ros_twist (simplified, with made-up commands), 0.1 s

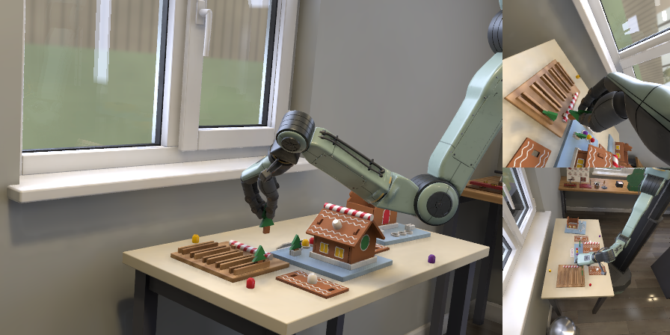R 599 -32 149, -23 -35 -91, 77 -64 5, 1, tips 19 45 148, 30 65 150, 8 67 149, -13 50 69. Base. Camera 524 1464 501, 8 -98 -17, -99 -9 8

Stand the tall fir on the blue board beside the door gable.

twist: {linear: {x: -0.135, y: -0.188, z: 0.054}, angular: {x: -0.01, y: -0.04, z: -0.14}}
gripper: {position: 0.000}
thumb: {thumb_x: 0.000, thumb_y: 0.000, thumb_z: 0.000}
index: {index_x: 0.000, index_y: 0.000, index_z: 0.000}
middle: {middle_x: 0.000, middle_y: 0.000, middle_z: 0.000}
ring: {ring_x: 0.000, ring_y: 0.009, ring_z: -0.008}
cmd_vel: {linear: {x: 0.000, y: 0.000}, angular: {z: 0.00}}
